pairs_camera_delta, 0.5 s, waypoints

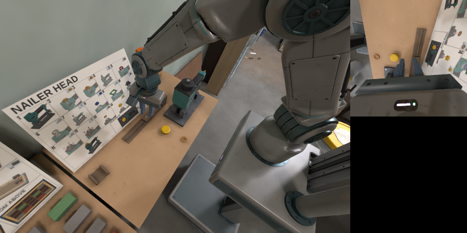R -110 -17 614, -15 59 80, -93 -35 8, 22. Base. Camera 650, 16 -59 -79

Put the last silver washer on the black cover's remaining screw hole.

position x=-86 y=+78 z=+43 rotation rx=-2.3 ry=+8.1 rz=+11.6 | base forward=+0 left=+0 turn_left=+0.0
